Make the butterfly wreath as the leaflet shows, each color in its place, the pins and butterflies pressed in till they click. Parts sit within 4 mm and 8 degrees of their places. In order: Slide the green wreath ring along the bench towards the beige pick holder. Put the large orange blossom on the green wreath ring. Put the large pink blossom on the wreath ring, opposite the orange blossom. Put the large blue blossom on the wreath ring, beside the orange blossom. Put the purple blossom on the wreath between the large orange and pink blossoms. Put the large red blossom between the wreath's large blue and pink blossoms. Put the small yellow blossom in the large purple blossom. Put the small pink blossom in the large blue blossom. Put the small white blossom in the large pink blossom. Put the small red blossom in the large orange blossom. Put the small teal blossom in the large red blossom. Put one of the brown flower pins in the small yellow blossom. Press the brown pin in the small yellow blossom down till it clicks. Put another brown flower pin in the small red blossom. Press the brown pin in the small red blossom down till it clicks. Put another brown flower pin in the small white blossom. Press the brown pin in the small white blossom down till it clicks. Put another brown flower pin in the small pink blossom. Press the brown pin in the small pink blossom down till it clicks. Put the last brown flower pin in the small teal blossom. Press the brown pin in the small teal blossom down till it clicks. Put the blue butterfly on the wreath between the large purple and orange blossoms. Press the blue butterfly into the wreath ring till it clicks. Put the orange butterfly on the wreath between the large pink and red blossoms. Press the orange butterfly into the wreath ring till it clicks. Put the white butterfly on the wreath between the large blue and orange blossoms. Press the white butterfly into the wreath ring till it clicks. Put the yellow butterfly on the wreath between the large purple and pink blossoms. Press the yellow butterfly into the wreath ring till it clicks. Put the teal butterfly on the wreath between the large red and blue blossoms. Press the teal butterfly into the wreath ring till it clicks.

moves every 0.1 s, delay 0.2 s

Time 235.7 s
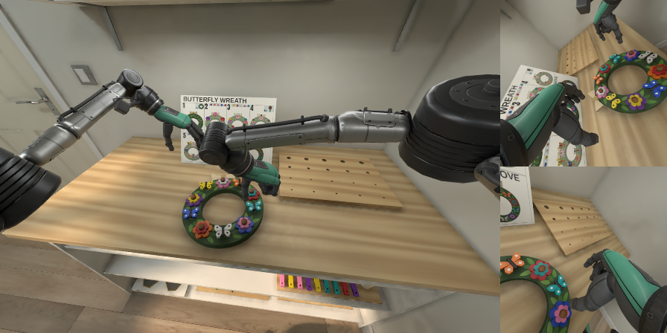C539 R508585329500600501590500543053t515500625i515594626m506544574r490540566l479539559e566518293 L444574370500600500400500491078t515500624i521407625m504407625r488407622l473409608e409542291 E503532

R518481479500485499500e527469482
R517484482499488500500e525482485
R513487487499492500500
R507493493499496500500
hold
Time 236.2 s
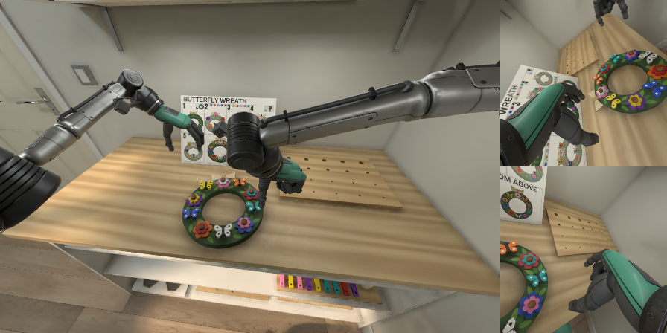C539 R517576320500600501576500565055t515499625i515594626m506544574r490540566l479539559e577506286 L444574371500600500400500491078t515500624i521407625m504407625r488407622l473409608e409542291 E503532

hold
hold
hold
hold
hold
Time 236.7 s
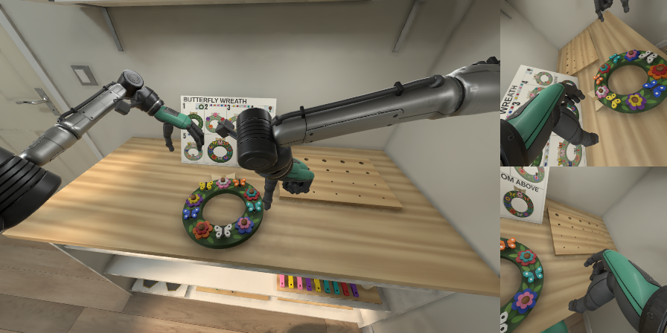C539 R518575318500600500574500567055t515499625i515594626m506544574r490540566l479539559e580505285 L444575371500600500400500491078t515500624i521407625m504407625r488407622l473409608e409542291 E503532

hold
hold
hold
hold
hold
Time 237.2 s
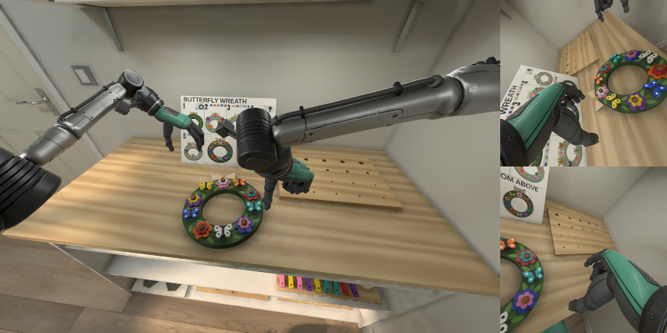C539 R518575318500600500574500567055t515499625i515594626m506544574r490540566l479539559e580505285 L444575371500600500400500491078t515500624i521407625m504407625r488407622l473409608e409542291 E503532

hold
hold
hold
hold
hold
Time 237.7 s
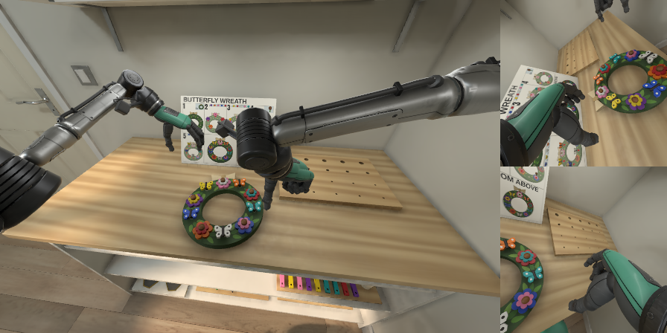C539 R518575318500600500574500567055t515499625i515594626m506544574r490540566l479539559e580505285 L444575371500600500400500491078t515500624i521407625m504407625r488407622l473409608e409542291 E503532

done
